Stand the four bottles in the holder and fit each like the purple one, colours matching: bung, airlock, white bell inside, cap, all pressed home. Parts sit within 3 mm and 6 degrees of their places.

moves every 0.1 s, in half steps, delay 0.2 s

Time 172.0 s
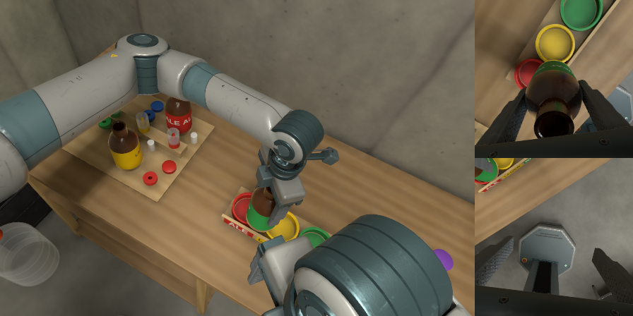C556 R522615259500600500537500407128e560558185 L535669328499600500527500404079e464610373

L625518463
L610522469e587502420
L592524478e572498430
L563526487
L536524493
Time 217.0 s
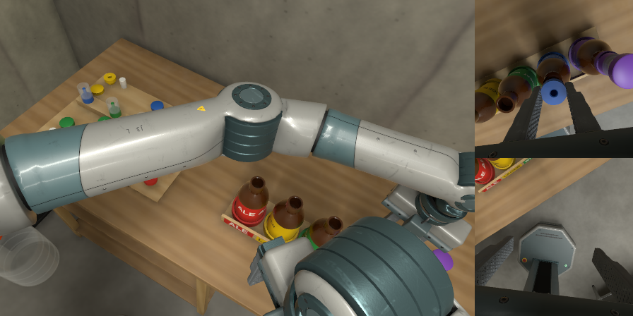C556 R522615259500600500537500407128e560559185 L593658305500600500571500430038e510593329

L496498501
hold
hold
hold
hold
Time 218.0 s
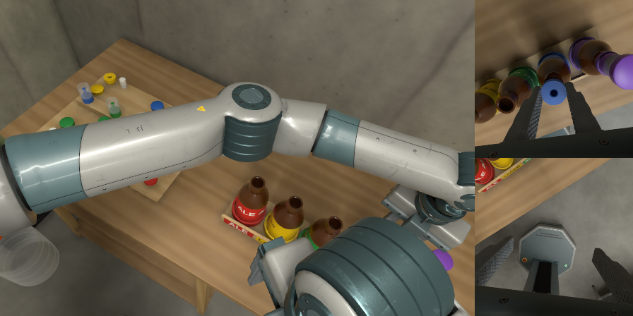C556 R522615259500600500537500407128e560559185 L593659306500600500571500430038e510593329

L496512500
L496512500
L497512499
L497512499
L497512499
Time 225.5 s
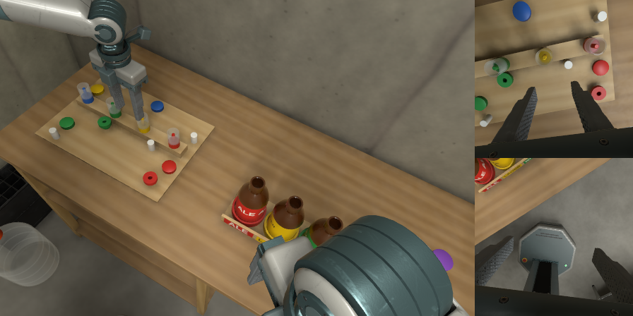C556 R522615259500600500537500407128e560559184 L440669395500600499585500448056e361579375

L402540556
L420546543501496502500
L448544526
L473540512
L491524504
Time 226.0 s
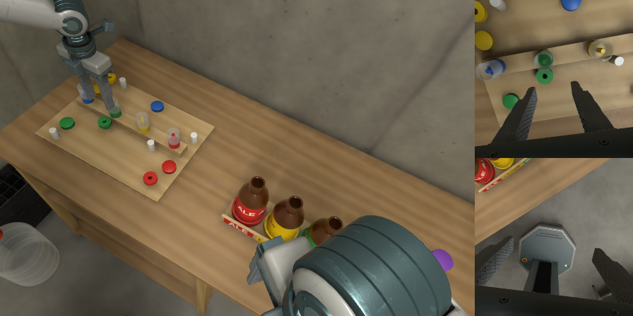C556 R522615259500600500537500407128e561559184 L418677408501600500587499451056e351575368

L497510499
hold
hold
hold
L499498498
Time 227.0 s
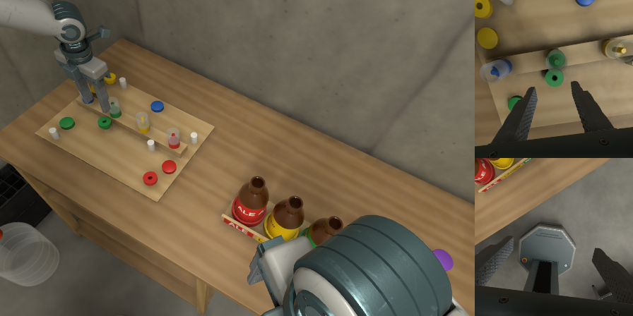C556 R522615259500600500537500407128e561559184 L414683410500600500587500451056e351575369

hold
L499510496
L499526496
L499550498
L501566497
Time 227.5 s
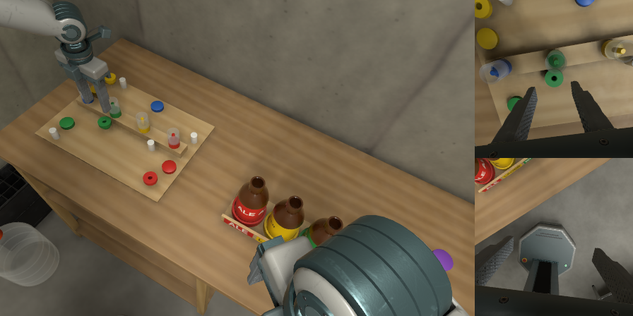C556 R522615259500600500537500407128e561559184 L415683410500600500587500451056e352575369

L501574497
L499570498
L499558498e523522515
L497544499e517520511
L499526498e514516510
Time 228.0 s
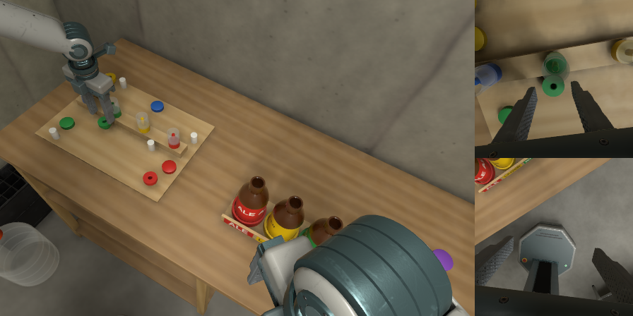C556 R522615259500600500537500407128e561559184 L415697410500600500587500451056e358578373

L499512498
hold
hold
hold
L499496498500500500460
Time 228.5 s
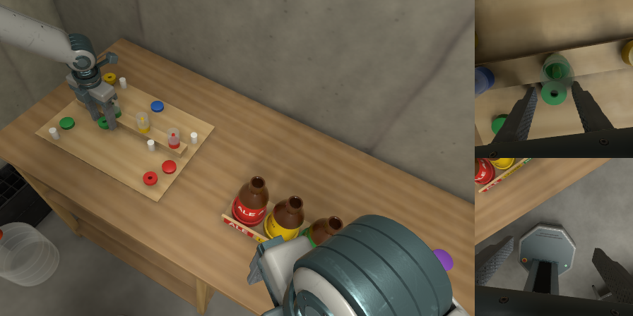C556 R522615259500600500537500407128e561559184 L415704410500600500587500451056e360581375

L499496498502500499460
L499496498502500499460
L499498496500500500490
L499494496500500500490
L499482498500500500490
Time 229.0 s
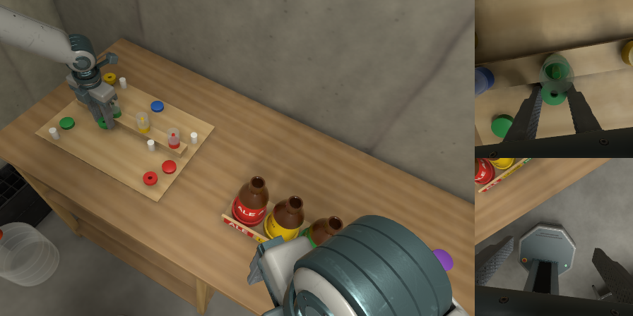C556 R522615259500600500537500407128e561559184 L415704410500600500587500451039e360581375

L499466498
L499448498
L499438496
L499440496
L499452496
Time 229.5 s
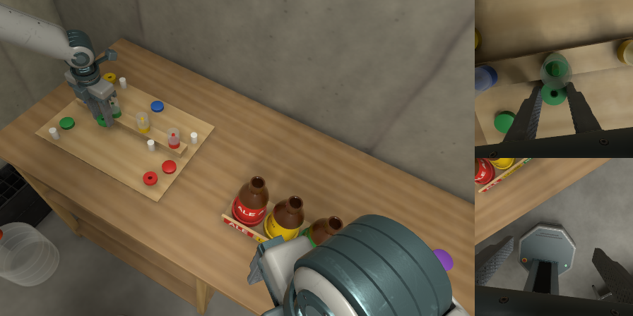C556 R522615259500600500537500407128e561559184 L415699410500600500587500451039e358579373

L499470498
L499486498
hold
hold
hold
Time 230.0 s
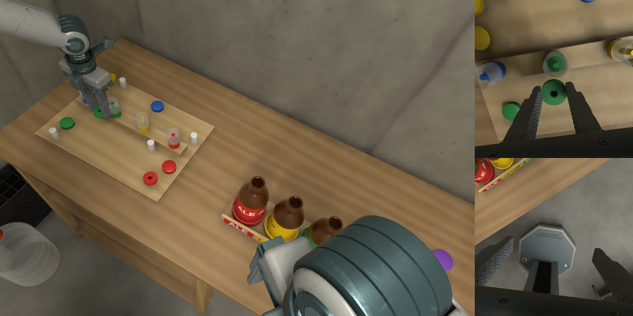C556 R522615259500600500537500407128e561559184 L415691410500600500587500451039e354577371

hold
hold
L499472498
L502444495
L511410485
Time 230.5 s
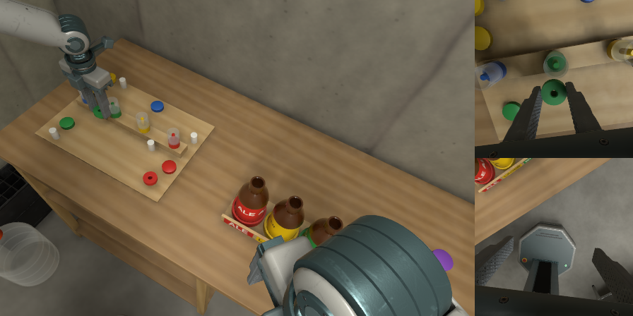C556 R522615259500600500537500407128e561559184 L415691410500600500587500451039e354577371

L525392469e476490481
L543392450
L563404434
L579426421
L591446412
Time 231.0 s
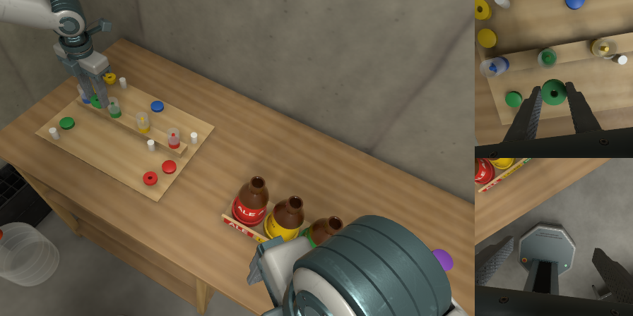C556 R522615259500600500537500407128e561559184 L418674406500600501587500451039e349574367

L596462408
L599470407
L600472409
L603474410
L605474411
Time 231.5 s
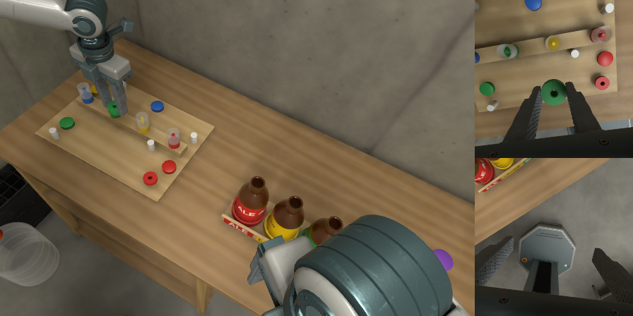C556 R522615259500600500537500407128e561559184 L437662389499600501587501451039e356576372

L606476413
L607476417
L610476418
L611476420
L611476421
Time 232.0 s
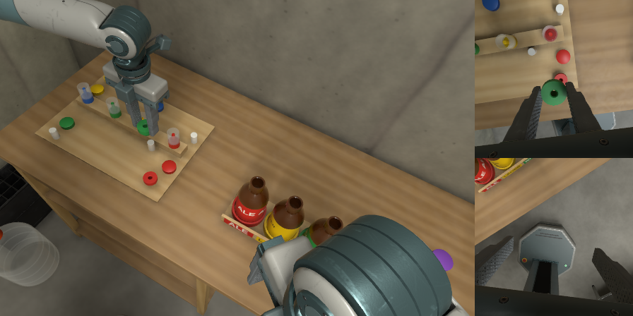C556 R522615259500600500537500407128e561559184 L460657371500600501587501451039e377584383

L612474423e653532521
L615474425
L616474428
L616476428
L617478430
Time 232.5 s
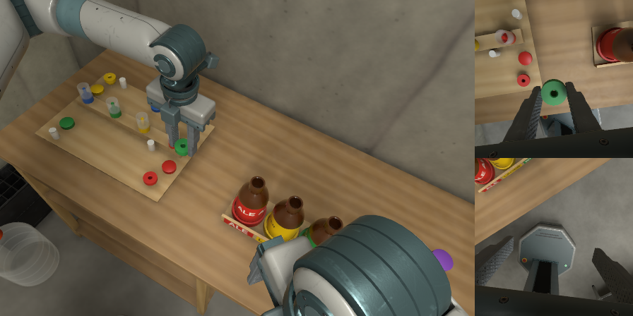C556 R522615259500600500537500407128e560559184 L485652354500600500587501451039e408592389

L618480434
L621482435
L622486439
L625488440
L626490442
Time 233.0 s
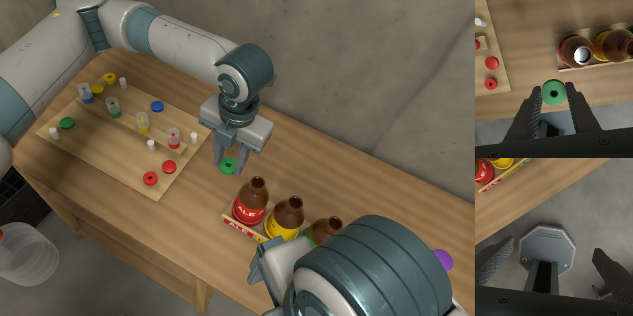C556 R522615259500600500537500407128e560559184 L511648340499600500587501451039e441595385

L624492444
L625496446
L626498448
L629502451
L628510454e600492419
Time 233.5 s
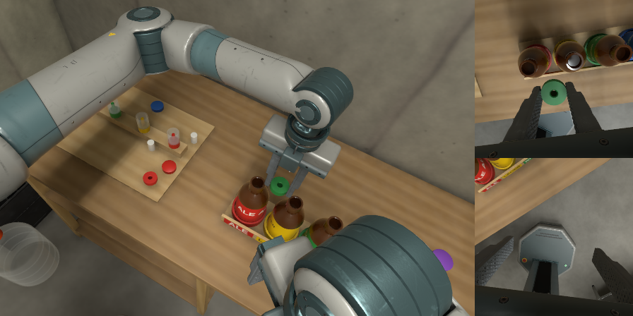C556 R522615259500600500537500407128e560559185 L538646329499600500587501451039e468595374

L623522458
L603536467
L579550477
L546552487
L519546495
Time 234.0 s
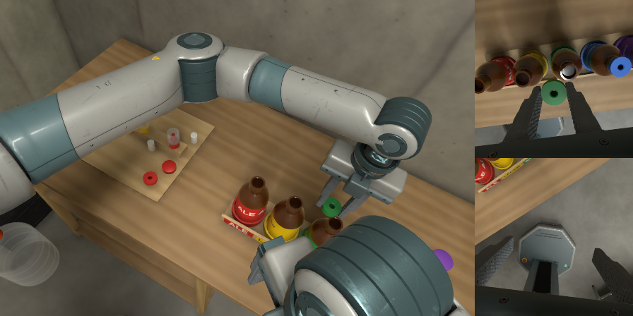C556 R522615259500600500537500407128e560559185 L565650319498600500587501451039e490595357

L504528500
L498512501
hold
L497500499
hold
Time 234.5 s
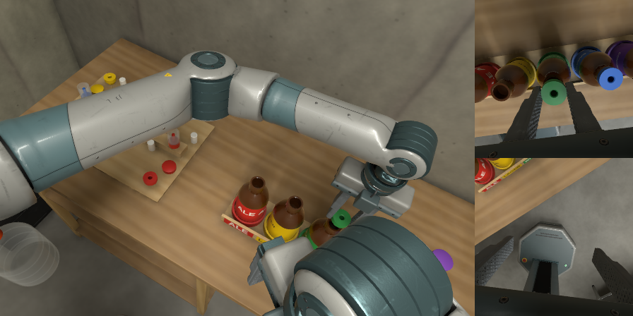C556 R522615259500600500537500407128e560559185 L571658318500600500587500451039e493599352

hold
hold
hold
L496498500
hold
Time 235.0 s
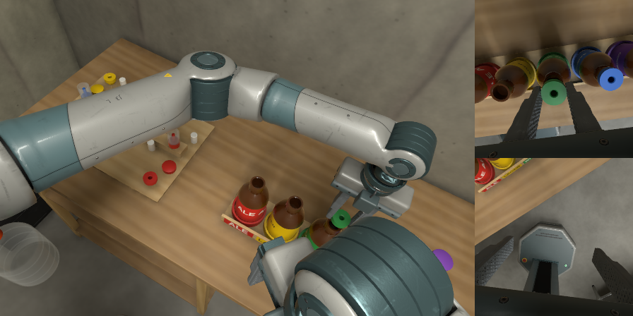C556 R522615259500600500537500407128e560559185 L571658318500600500587500451039e493599352

hold
hold
hold
L497500499
L499502498
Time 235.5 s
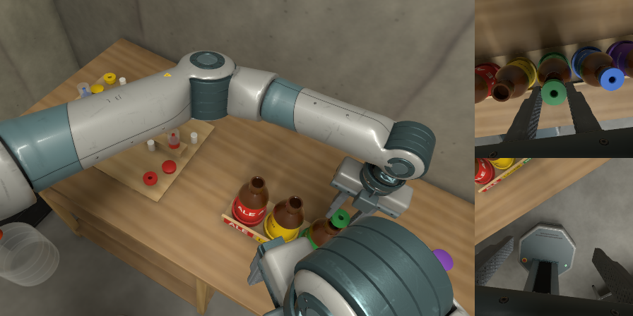C556 R522615259500600500537500407128e560559185 L571658318500600500587500451039e493599353

L499508498
L499510498
L497512499
L497512499
L497512499
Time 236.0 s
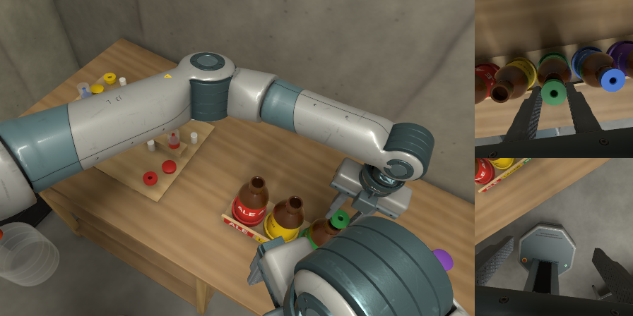C556 R522615259500600500537500407128e560559185 L571660318500600500587500451039e493600352

L497512499
L497512499
L497512499
L497512499
L497512499
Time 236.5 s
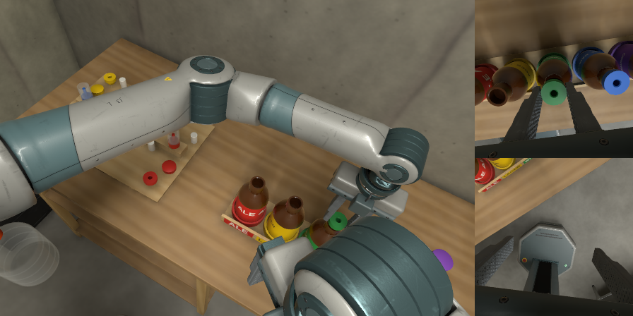C556 R522615259500600500537500407128e560559185 L571663318500600500587500451039e493601352

L497512499
L497512497
L497516497
L497522499
L497526499
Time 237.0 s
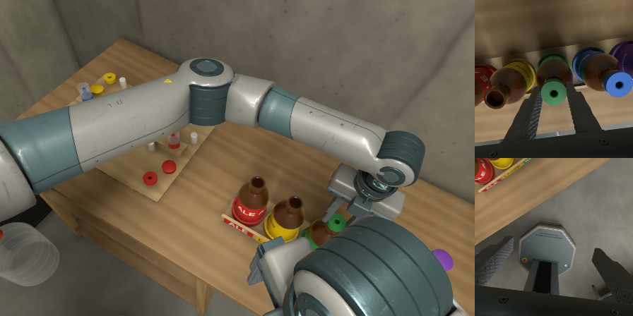C556 R522615259500600500537500407128e560558185 L571665318500600500587500451039e493603352

L497532499
L497534497
L497540497
L497544497
L500502500
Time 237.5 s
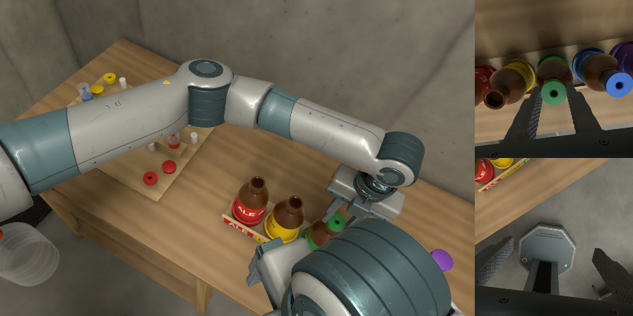C556 R522615259500600500537500407128e560559185 L571665318500600500587500451039e493603352

hold
hold
L497500499
hold
R495498498
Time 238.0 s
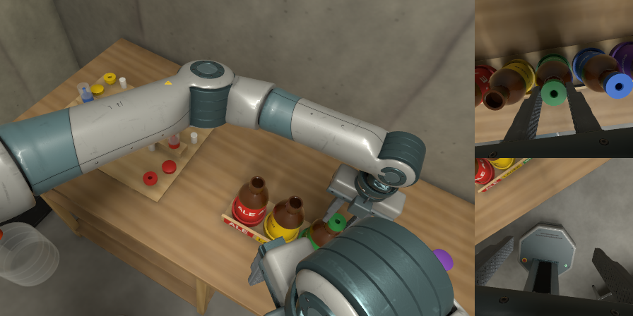C556 R523616259500600500537500407128e560559185 L571665318500600500587500451039e493603352

L497500497
L497496497
L497494497
L497492497
hold
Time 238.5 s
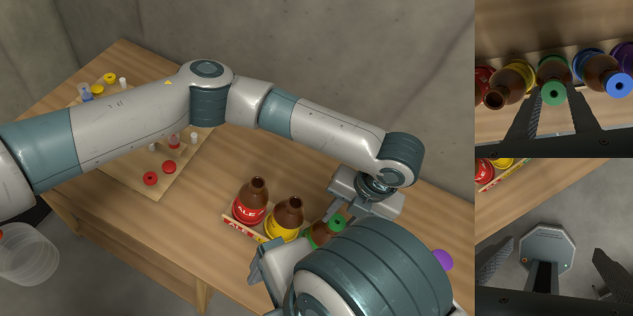C556 R522615259500600500537500407128e560559185 L571665318500600500587500451039e493603352

hold
L497494497
L497496497500500500517
hold
hold
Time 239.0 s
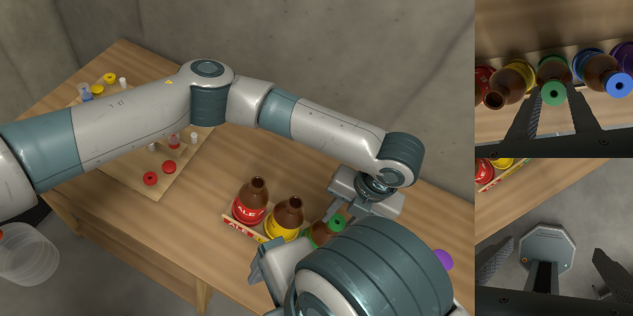C556 R522615259500600500537500407128e560559185 L571665318500600500587500451039e493603352

hold
hold
hold
hold
hold
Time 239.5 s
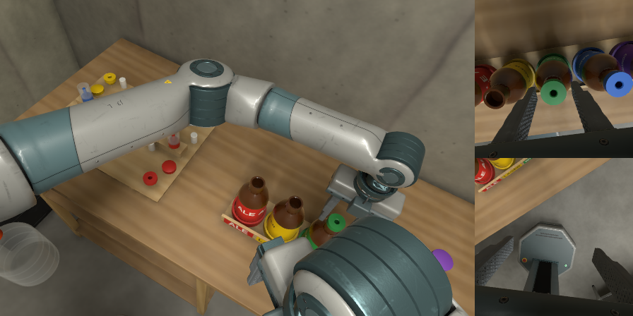C556 R522615259500600500537500407128e560559185 L571665318500600500587500451056e493603352

L496472500
L491446504
L474422521500502500500
L449420541500504500500
L422442564500506500500e437474566
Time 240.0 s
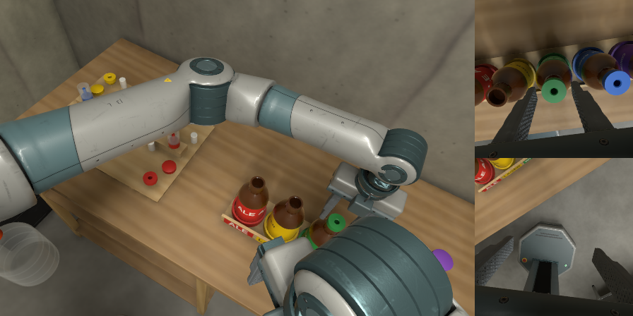C556 R522615259500600500537500407128e560559185 L571661318500600500587500451056e493601353

L404472579500508500500e415486579
L395494589501510502500
L393504590499510503500
L395506589499510503500
L394508587499510503500
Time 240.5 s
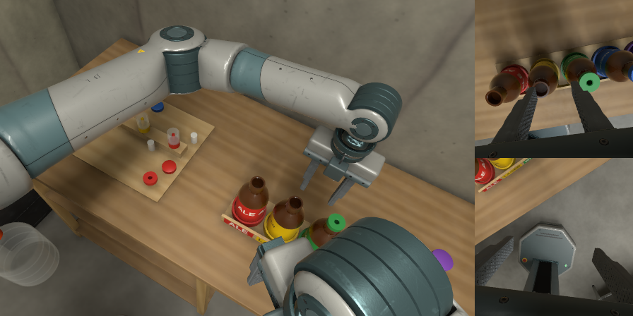C556 R522615259500600500537500407128e560559185 L555651331501600501585499447056e478596367

L394508587501510502500
L394510587501510502500
L395514589500510500500
L395516589500508500500
L394520587500508500500e380492533
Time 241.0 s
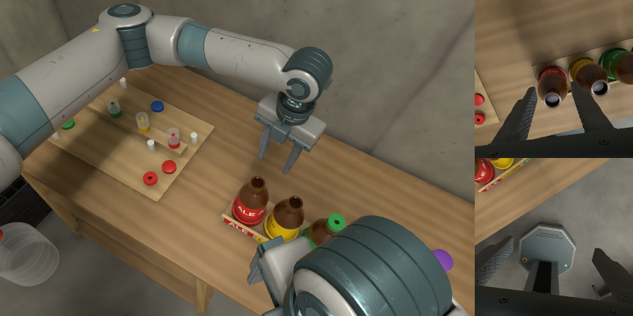C556 R522615259500600500537500407128e560559185 L533653351500600500580500441056e453598381

L396520586501510502500
L396522586501510502500
L396524586501510502500
L396524586500508500500
L396526586500508500500
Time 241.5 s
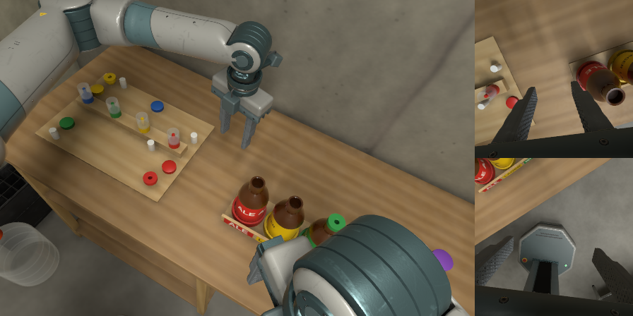C556 R522615259500600500537500407128e561558184 L510658370500600500576500435056e427596388

L396526586500510500500
L398526586501510502500
L398526586501510502500
L398526586501510502500
L397526588502510499500
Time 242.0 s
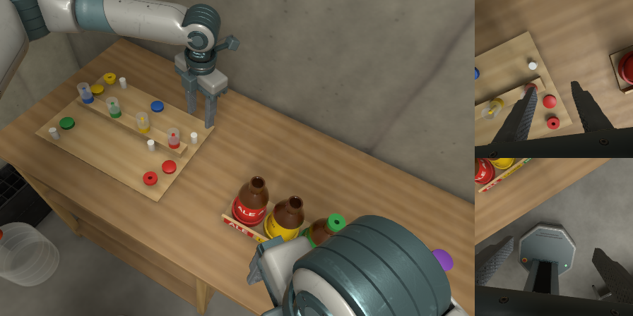C556 R522615259500600500537500407128e561558184 L488664390500600500571499430056e402593388

L397526588502508499500
L396526586502508499500
L396526586500508500500
L396526586500510500500
L398526586502510499500e462488489
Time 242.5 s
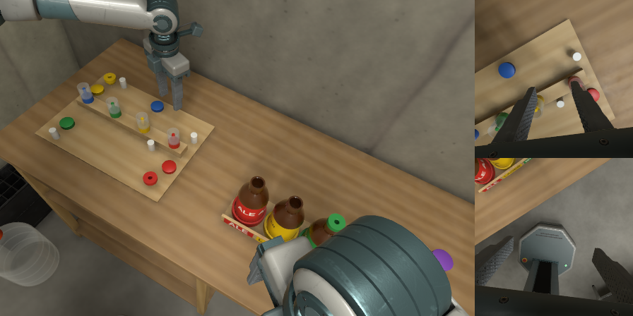C556 R522615259500600500537500407128e561559184 L466670409500600500566500425056e385588385

L398526588503510501500e469492490
L396528586503510501500e476496494
L397526588502508499500e483496496
L396528586502508499500e491500499
L398528586502508499500e501506502
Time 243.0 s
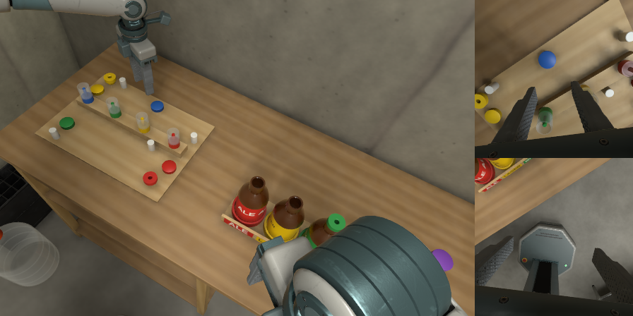C556 R522615259500600500537500407128e561559184 L444677428500600500560500420056e376584382

L398530586503510501500
L398534586503510501500
L403538582503510501500
L415542570503508501500
L431546556503506501500
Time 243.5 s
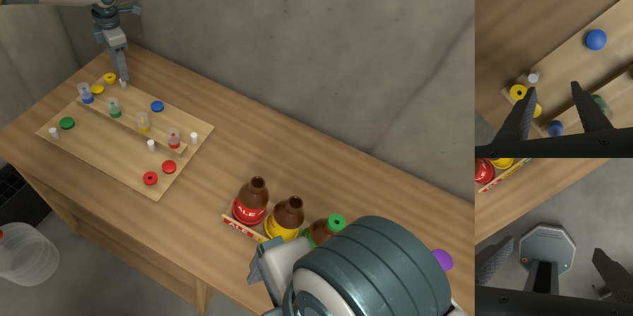C556 R522615259500600500537500407128e561559184 L422684447500600500555499416056e375585382

L456544536
L475538518501502502500
L491524505
hold
hold
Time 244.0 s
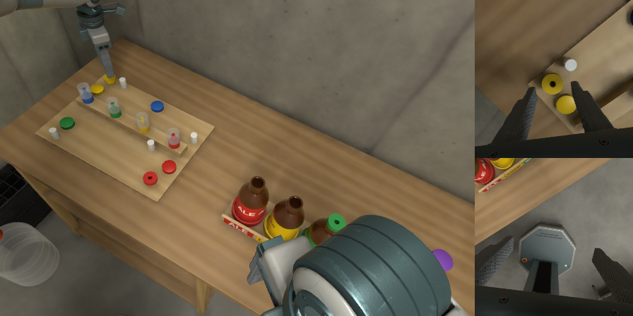C556 R522615259500600500537500407128e561559184 L408694459500600500551500414056e382592384

hold
hold
hold
hold
L502496495
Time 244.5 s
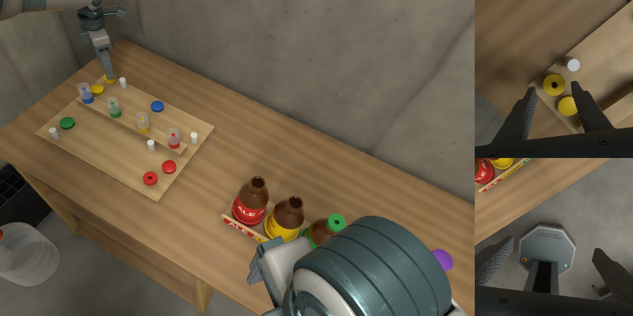C556 R522615259500600500537500407128e561559184 L408695459500600500551500414056e383593385

hold
hold
hold
hold
L499514496
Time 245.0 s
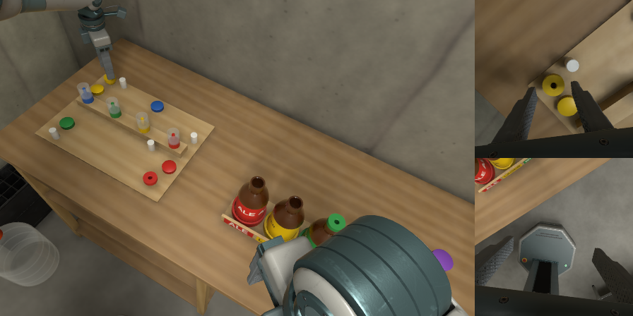C556 R522615259500600500537500407128e561559184 L408695459500600500551500414056e383593385

L499530496
L499542496
L497540499
L499528498
L499514498
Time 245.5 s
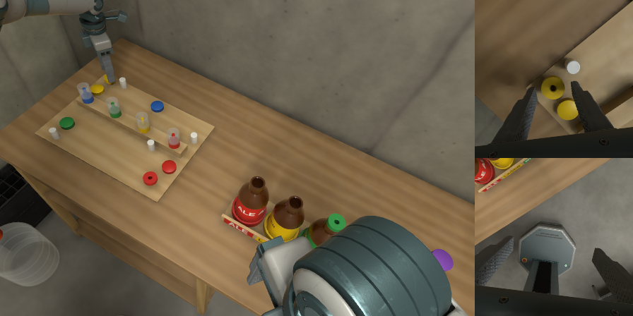C556 R522615259500600500537500407128e561559184 L408700459500600500551500414056e385595385

hold
hold
hold
L499498496502500499460
L499498496500500500460
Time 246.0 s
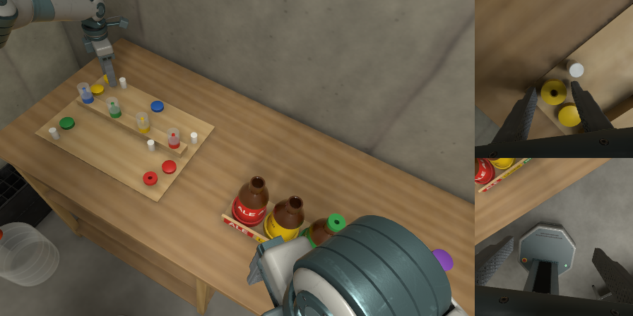C556 R522615259500600500537500407128e561559184 L408704459500600500551500414056e387597385

L499496496500500500461
hold
L499488498
L499474496
L499456496
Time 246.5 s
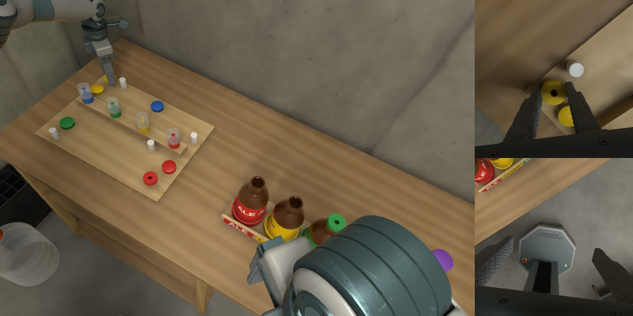C556 R522615259500600500537500407128e561559184 L408704459500600500551500414039e387597385

L499440496
L497436497
L499444496
L499462496
L499480496
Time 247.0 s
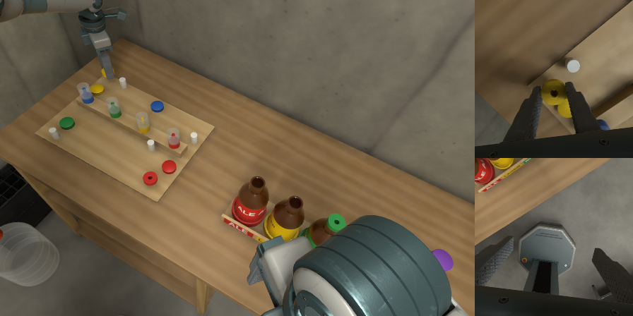C556 R522615259500600500537500407128e561559184 L408695459500600500551500414039e383592385

L499490498
hold
hold
hold
L514484482
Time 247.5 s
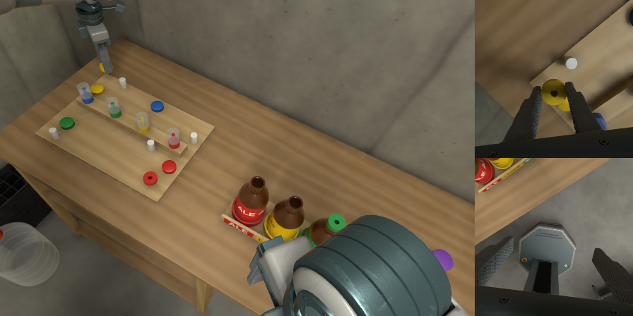C556 R522615259500600500537500407128e561559184 L408691459500600500551500414039e381590384

L532472466
L557462442
L577462422
L592464410499500498500
L597466406
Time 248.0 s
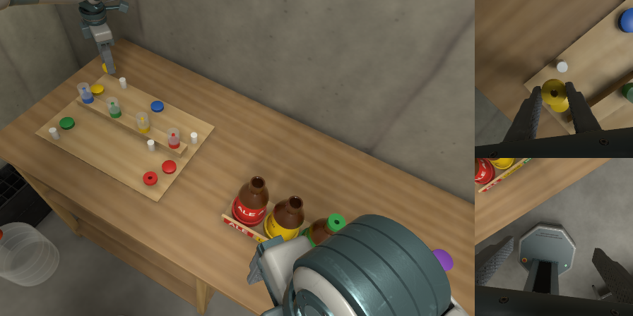C556 R522615259500600500537500407128e561559184 L413688455499600500551501414039e378587383

L599468405
L599470405
L597472406
L599472405
L597472406
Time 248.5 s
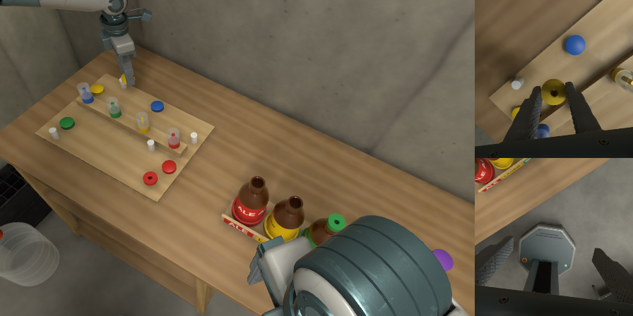C556 R522615259500600500537500407128e561559184 L434681435500600501551501414039e374583382

L597470406
L599470405
L599470405
L599472405e558528519
L597472406e567526519
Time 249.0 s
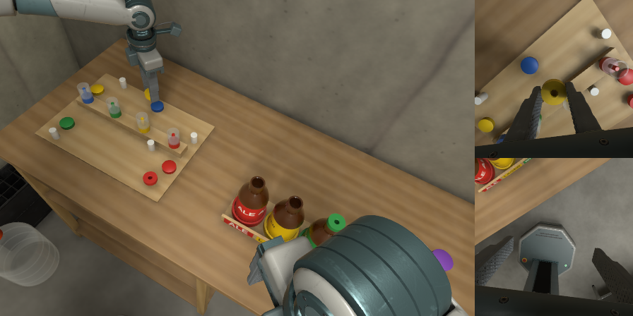C556 R522615259500600500537500407128e561559184 L455675416500600500551500414039e379586383

L597472406e575522519
L597470406
L599470407
L599470405
L597472406
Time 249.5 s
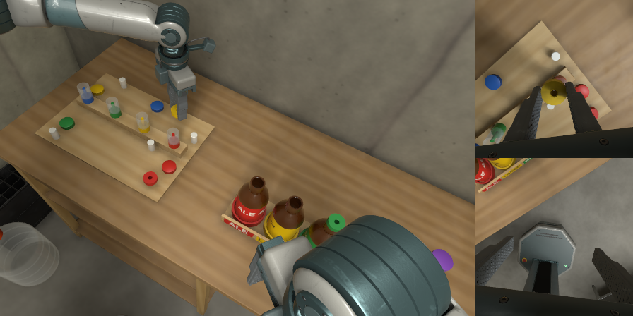C556 R522615259500600500537500407128e561559184 L477670396500600500551500414039e392591387

L597470406
L597470406
L597472406
L599472405e620514489
L599472405e624510483
